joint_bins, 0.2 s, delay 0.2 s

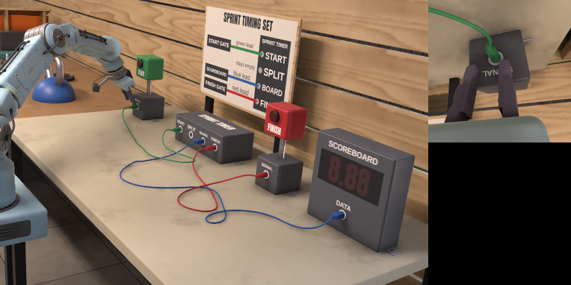R joints -49 59 -25 51 -10 61 21, 673 431 81, 44 -1 -90, 2 100 0, 26. Torso joints 438. Base. Camera -237 -1321 552, 57 76 -30, 81 -58 8

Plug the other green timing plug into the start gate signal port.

116 112 124 145 123 129 132 176 128 128 128 128
